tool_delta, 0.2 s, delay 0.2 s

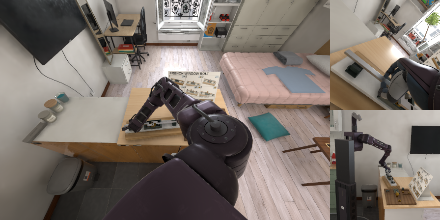R -175 703 365, 0 100 0, -9 0 100, 3, tips 14 27 90, 15 48 92, 6 38 53, -9 36 47, -19 36 43. Base. Head -48 55. Camera 809, 0 82 57, 100 0 0

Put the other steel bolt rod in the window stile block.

R503509510500501498497t501507497i501493496m500500500r500500500l500500500 B500500500
